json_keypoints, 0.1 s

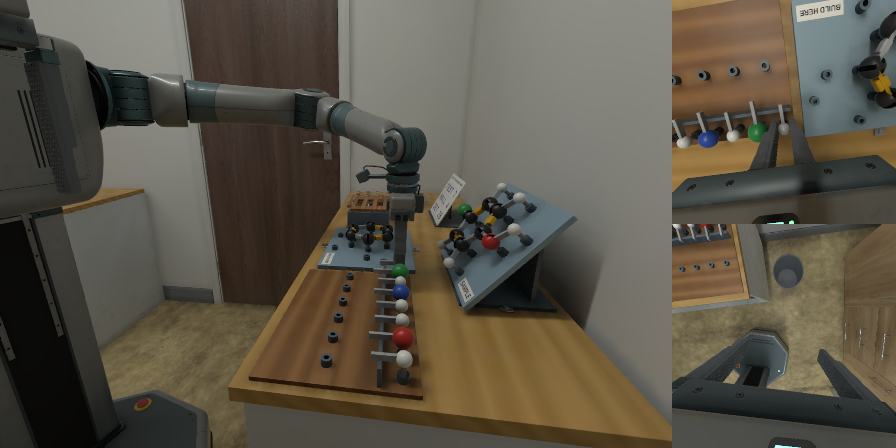R 453 -172 288, 0 0 -100, 0 -100 0, 128. L 678 386 36, 0 0 -100, -26 96 0, 21. Base. Camera 834 -285 337, -40 87 -29, 91 42 -2
{"right": {"points": [452.9, -172.1, 408.1, 452.8, -98.3, 288.0, 452.6, -246.3, 288.2]}, "left": {"points": [678.0, 385.6, 156.5, 672.6, 405.2, 36.5, 683.3, 365.9, 36.5]}, "base": [0.0, 0.0, 0.000]}

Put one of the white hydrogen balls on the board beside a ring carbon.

{"right": {"points": [453.2, -172.1, 407.9, 453.0, -98.3, 287.8, 452.8, -246.3, 288.0]}, "left": {"points": [677.6, 385.3, 157.2, 672.8, 403.2, 37.2, 682.7, 367.2, 37.2]}, "base": [0.1, 0.0, 0.000]}
